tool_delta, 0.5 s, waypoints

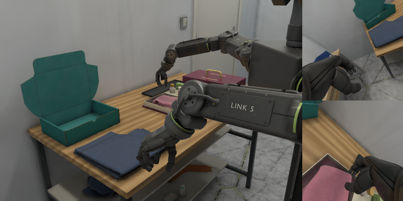R 54 461 1421, 14 98 -14, -70 19 69, 23, tips 13 21 104, 20 57 105, 6 57 105, -9 34 55, -18 33 50. L 8 364 511, 3 100 -1, 96 -3 -29, 30, tips 12 -18 104, 19 -60 106, 5 -60 105, -8 -34 55, -18 -33 50. Base. Camera 1376, -1 36 93, 100 3 0

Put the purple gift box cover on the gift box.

R392457411496505546500t500500500i500500500m500500500r500500499l501500499 L500500500500500500501t500501500l500500500 B500500500
